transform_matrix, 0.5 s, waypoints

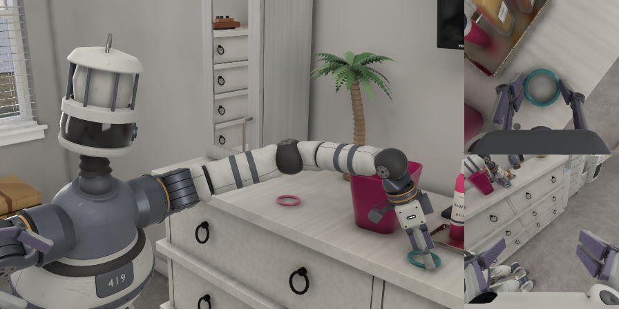R 325 -248 201, 46 68 -57, 74 -65 -18, 120. L 524 526 21, 29 30 -91, 60 -80 -7, 64. Camera 941 -457 564, -69 65 -30, 69 73 -1
right matrix: 0.495 0.737 0.460 0.325 0.341 -0.652 0.677 -0.248 0.799 -0.178 -0.574 0.201; gripper: 0.120
left matrix: 0.749 0.597 0.287 0.524 0.523 -0.799 0.296 0.526 0.406 -0.071 -0.911 0.021; gripper: 0.064

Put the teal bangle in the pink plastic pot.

right matrix: 0.495 0.737 0.461 0.326 0.341 -0.652 0.677 -0.248 0.799 -0.178 -0.574 0.202
left matrix: 0.739 0.619 0.265 0.475 0.551 -0.782 0.291 0.526 0.387 -0.069 -0.920 0.179; gripper: 0.060
